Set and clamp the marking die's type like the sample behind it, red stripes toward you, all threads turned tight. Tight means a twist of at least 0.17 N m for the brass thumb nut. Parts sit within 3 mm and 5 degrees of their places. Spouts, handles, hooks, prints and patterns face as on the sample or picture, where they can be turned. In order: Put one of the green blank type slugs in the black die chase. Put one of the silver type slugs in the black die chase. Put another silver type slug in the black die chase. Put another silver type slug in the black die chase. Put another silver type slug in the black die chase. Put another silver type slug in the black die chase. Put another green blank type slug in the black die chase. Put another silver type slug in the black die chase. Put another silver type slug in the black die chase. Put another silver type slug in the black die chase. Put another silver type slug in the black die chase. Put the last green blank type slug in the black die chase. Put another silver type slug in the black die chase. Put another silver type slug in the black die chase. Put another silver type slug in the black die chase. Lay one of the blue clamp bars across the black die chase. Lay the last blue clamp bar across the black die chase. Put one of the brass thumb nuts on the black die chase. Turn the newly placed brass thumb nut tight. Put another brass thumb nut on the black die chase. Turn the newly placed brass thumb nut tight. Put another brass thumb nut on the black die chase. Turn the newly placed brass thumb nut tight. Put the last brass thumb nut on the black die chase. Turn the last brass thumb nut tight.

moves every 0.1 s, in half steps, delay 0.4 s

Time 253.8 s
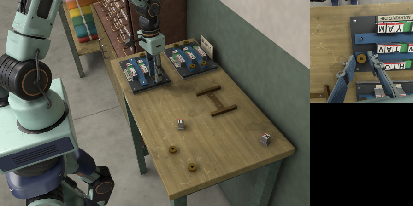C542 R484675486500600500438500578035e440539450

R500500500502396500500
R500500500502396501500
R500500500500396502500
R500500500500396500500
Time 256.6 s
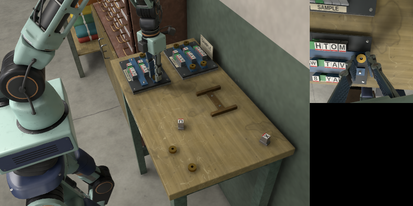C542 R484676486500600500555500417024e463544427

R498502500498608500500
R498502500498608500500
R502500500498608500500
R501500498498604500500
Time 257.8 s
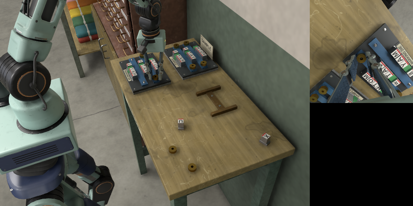C542 R484676486500600500406500533025e445538445

R500500500500610500500
R500500500500608500500
R502500500498606499500
R500500500498606499500
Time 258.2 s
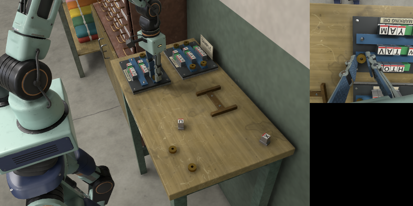C542 R484676486500600500449500586025e440539450

R500500500500608500500
R502500500500610500500
R501500498498608500500
R500500500498608500500
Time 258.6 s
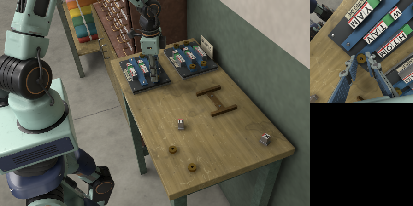C542 R484676486500600500526500596025e435540456

R500500500500610500500
R500500500500608498500e467518533
R502500500498604499500
R502500501498596500500
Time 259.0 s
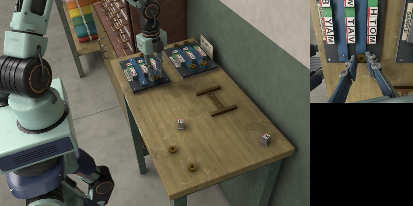C542 R484676486500600500588500548025e429542461

R502502500500586500500
R502502500500566498500
R502500500500544498500
R501500498500528500500
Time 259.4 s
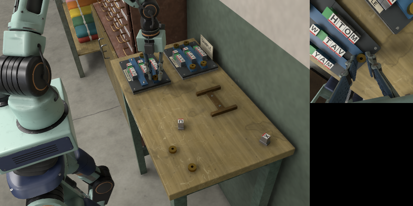C542 R484676486499600500594501465025e422546469

R501500498500516500500
R501500498500510500500
hold
hold
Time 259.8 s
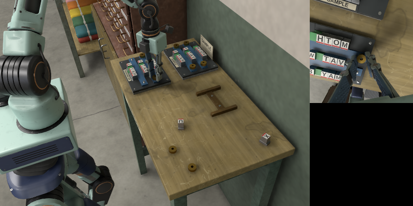C542 R484676486500600500575500434023e419548471

R501500498500504500511
hold
hold
hold
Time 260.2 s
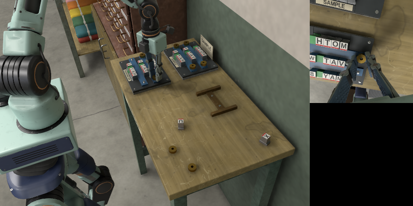C542 R484676486500600500572500431023e419548471

R498496500
R500486500
R501476498500496500500
R500472494500490500500
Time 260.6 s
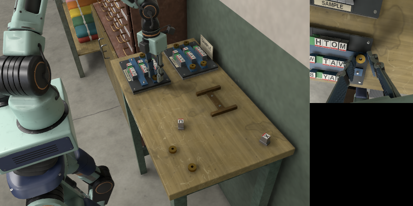C542 R484676486500600500571500430034e419548471

R501476485500480500500
R503488472500468500500
R507496461500454500500
R509500452500444500500
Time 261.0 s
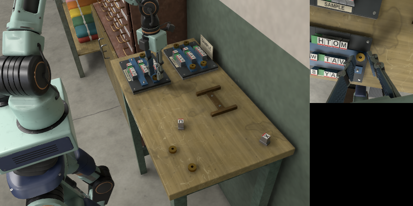C542 R484672485500600500573500431034e418547470

R508500449500438500500
R507500447500438500500
R507500447500438500500
R508500449500438500500
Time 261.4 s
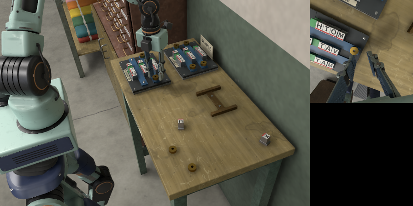C542 R485669477500600501591500459034e422541463

R509500446498436500500
R509498446498436500500
R508500449500436500500
R507500447500436500500
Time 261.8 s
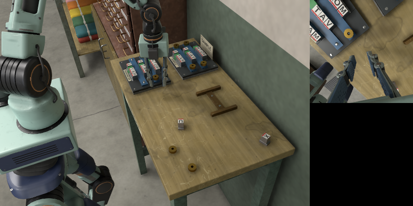C542 R487670467500600501600500500034e426537456

R507500447500436500500e518490465
R508500449500438500500
R508500449500438500500
R510500448500438500500
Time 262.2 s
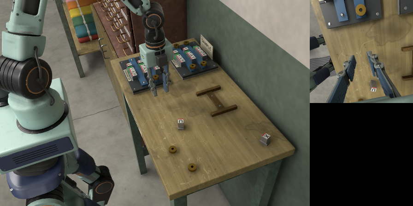C542 R489670455500600500589500547034e432533447

R507500447500438500500
R507500447500436500500
R508498449500436500500
R508500449500438500500
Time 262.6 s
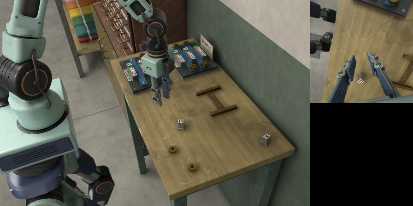C542 R491669444500600500557499582034e436531439

R509500446500438500500
R510500448500438500500
R508500449500438500500
R507500447500436500500
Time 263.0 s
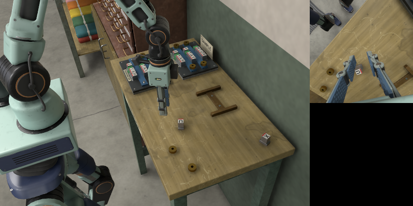C542 R492669430500600501506499600034e440529428

R508500449500438500500
R510500448500438500500
R510500448500436498500
R508502449500436498500
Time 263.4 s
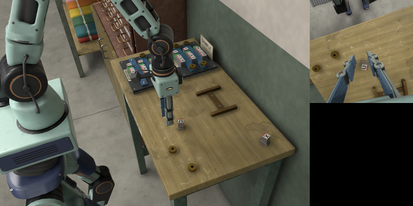C542 R494669420500600501466499594034e443528421

R506506451500440500500
R507514455500448500500
R506518466500460500500
R503516479500474500500
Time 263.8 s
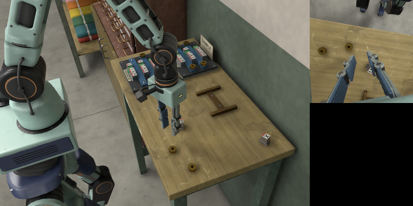C542 R496670407500600500422500563034e445528411

R502510491498486500500
R501504496
R500500500500500498500
hold
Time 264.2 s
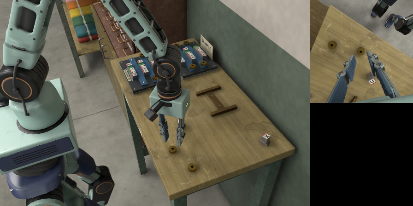C542 R497672400500600501407500538034e448530405

hold
R500506500500512500500
R498514499500522500500
R496524499500524500500
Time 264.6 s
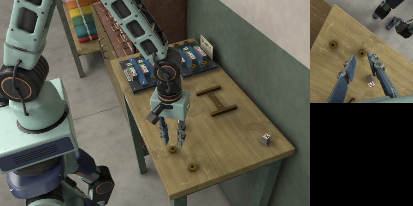C542 R497673399500600500406500534034e449530405

R496528501500520500500
R498528500500512500500
R500524500
R500518500
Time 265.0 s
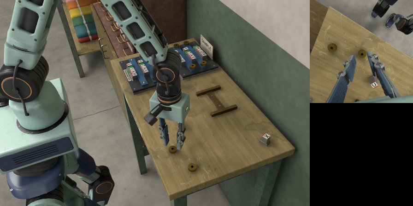C542 R497676399500600500411500546034e451532405

R500512500
hold
hold
hold
